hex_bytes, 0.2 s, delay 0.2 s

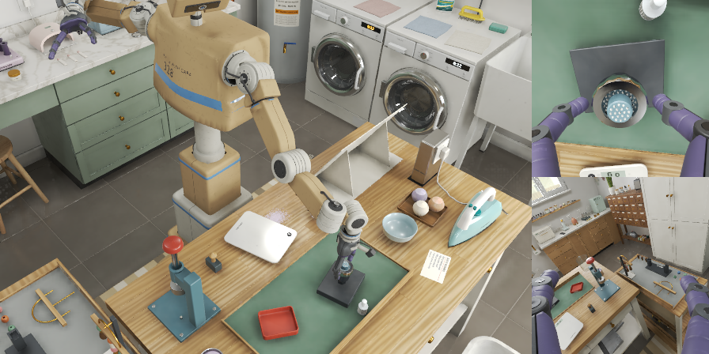R -588 773 1440, 17 27 -95, -94 33 -7, 126, tips 0 -74 146, 0 74 147. L 265 1283 999, 0 100 0, -57 0 -82, 68, tips 0 43 146, 0 -42 147. Base. Camera 1392, 1 67 74, 100 -2 0

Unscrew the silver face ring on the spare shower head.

8008008008008008000008008008008008008008047FC7FF7FB80FD48752800800800800800800800800800
